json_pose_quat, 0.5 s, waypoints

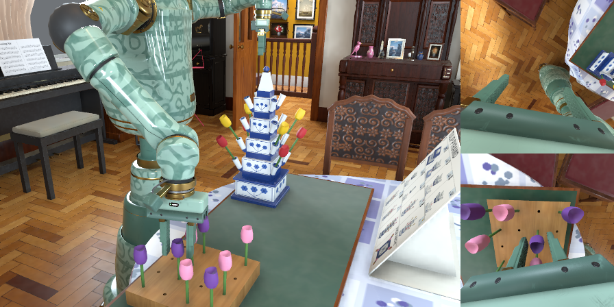R 265 -609 119, -1 -9 -100, -100 3 1, 39. L 346 340 422, 0 0 -100, 1 -100 0, 110. Base. Camera 469 -1248 568, -14 93 -34, 99 16 1
{"right": {"position": [0.265, -0.609, 0.119], "rotation": [0.037, 0.695, -0.717, 0.029], "gripper": 0.039}, "left": {"position": [0.346, 0.340, 0.422], "rotation": [0.000, 1.000, 0.004, -0.001], "gripper": 0.110}, "base": [0.000, 0.000, 0.000]}

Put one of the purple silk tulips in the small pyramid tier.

{"right": {"position": [0.265, -0.609, 0.122], "rotation": [0.040, 0.698, -0.714, 0.029], "gripper": 0.020}, "left": {"rotation": [0.000, 1.000, 0.000, 0.000]}}
